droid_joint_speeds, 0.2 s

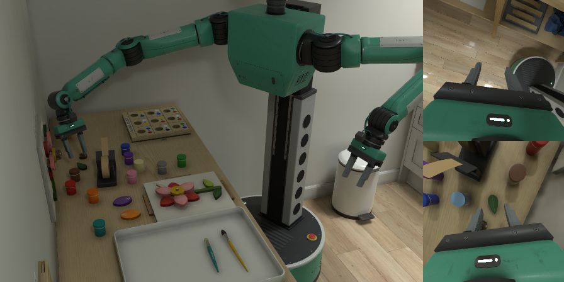R joints 76 38 -93 44 -68 72 -89, 747 -391 62, 1 35 -94, 100 -1 1, 50. L joints 74 121 -106 133 -101 39 -8, 295 513 123, 39 -14 -91, -34 -94 0, 56. Torso joints 678. Base. Camera 1549 1015 936, -66 -59 -47, -67 74 1

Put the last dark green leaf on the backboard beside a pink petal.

[0.00, -0.01, 0.00, 0.00, 0.00, 0.00, 0.01, 0.55, 0.00, 0.00, 0.00, 0.00, 0.00, 0.00, 0.00, 0.49, 0.000, 0.000, 0.000, 0.00]
